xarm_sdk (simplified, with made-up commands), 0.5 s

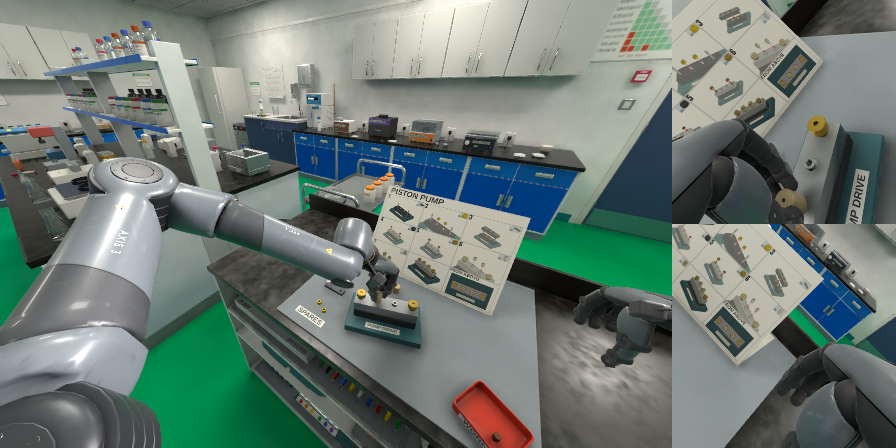R 516 -281 224, 0 0 -100, 100 0 0, 57, tips 17 10 124, 27 83 125, 6 84 125, -16 84 121. L 558 96 117, -7 4 -100, -84 54 9, 13, tips 17 -29 123, 25 -58 124, 6 -59 125, -14 -42 57. Base. Camera 134 37 584, 78 34 -52, 40 -92 0
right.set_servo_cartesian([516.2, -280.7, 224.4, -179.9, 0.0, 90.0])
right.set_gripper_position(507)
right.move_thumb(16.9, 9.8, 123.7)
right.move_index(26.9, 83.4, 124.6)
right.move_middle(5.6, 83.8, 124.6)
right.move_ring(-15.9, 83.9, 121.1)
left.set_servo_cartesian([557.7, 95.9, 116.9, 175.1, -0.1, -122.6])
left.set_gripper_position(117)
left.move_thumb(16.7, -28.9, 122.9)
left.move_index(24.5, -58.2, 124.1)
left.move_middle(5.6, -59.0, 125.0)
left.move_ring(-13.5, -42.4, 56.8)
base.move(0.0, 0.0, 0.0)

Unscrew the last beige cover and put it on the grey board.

right.set_servo_cartesian([514.9, -281.2, 224.7, -180.0, 0.0, 90.0])
right.move_thumb(17.0, 9.6, 123.7)
right.move_index(27.0, 83.7, 124.6)
right.move_middle(5.6, 83.4, 124.6)
right.move_ring(-16.0, 83.5, 121.1)
left.set_servo_cartesian([558.4, 97.7, 117.8, 174.8, -0.5, -61.5])
left.set_gripper_position(0)
left.move_thumb(19.0, -47.2, 117.1)
left.move_index(23.5, -48.5, 120.4)
left.move_middle(5.6, -45.4, 119.1)
left.move_ring(-13.3, -41.6, 57.2)
